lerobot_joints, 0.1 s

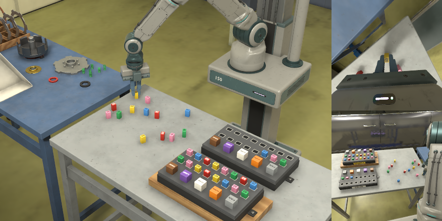R joints 16 39 -23 106 23 39 73, 478 -271 29, 0 0 -100, -81 58 0, 12. Torso joints 427. Camera 1736 888 1107, -64 -51 -57, -62 78 0
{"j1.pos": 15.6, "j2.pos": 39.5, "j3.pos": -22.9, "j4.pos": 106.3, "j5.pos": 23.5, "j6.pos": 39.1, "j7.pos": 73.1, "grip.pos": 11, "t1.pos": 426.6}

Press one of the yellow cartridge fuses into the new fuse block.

{"j1.pos": 13.7, "j2.pos": 36.7, "j3.pos": -24.1, "j4.pos": 106.8, "j5.pos": 22.1, "j6.pos": 41.2, "j7.pos": 74.5, "grip.pos": 0, "t1.pos": 426.7}
